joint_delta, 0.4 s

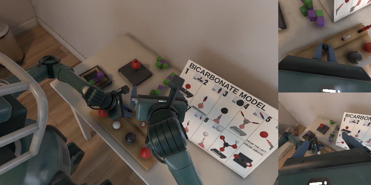R joints 83 50 -29 124 -90 89 30, 412 -146 356, 61 56 -56, 67 -74 -2, 110. L joints 62 23 -73 120 -140 84 51, 431 -33 43, 49 -36 -79, -59 -81 0, 16. Torso joints 261. Base. Camera 133 -298 839, 43 32 -85, 69 -72 7

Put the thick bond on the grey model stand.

L539488536506552541499484 B500500500
